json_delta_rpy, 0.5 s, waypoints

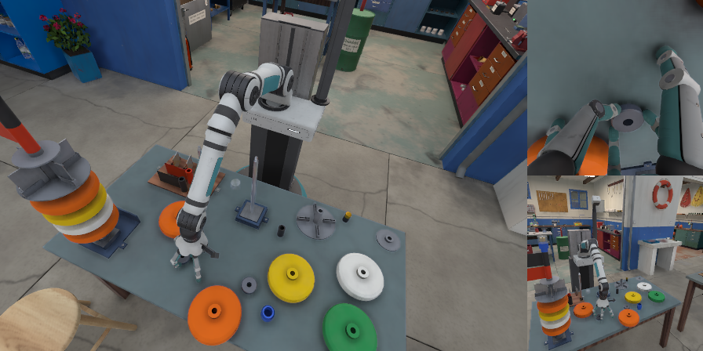R 714 -54 13, 6 -11 -99, 47 -88 13, 52, tips 0 1 142, 91 -30 144, 33 41 147, -31 38 146, -93 -30 144. Base. Camera 1009 273 913, -65 -19 -74, -37 93 8

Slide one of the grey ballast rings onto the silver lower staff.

{"arm": {"position": {"x": 0.3, "y": 0.1, "z": 8.7}, "rotation": {"roll": -1.1, "pitch": -0.4, "yaw": 0.0}, "grip": 0.24, "thumb": {"thumb_x": 0.0, "thumb_y": 8.7, "thumb_z": -5.9}, "index": {"index_x": -1.2, "index_y": 0.6, "index_z": 0.6}, "middle": {"middle_x": -14.9, "middle_y": -13.1, "middle_z": -4.0}, "ring": {"ring_x": 14.1, "ring_y": -9.1, "ring_z": -2.9}, "little": {"little_x": 3.7, "little_y": 0.9, "little_z": 1.5}}, "base": {"forward": -0.1, "left": 0.0, "turn_left": 0.0}}
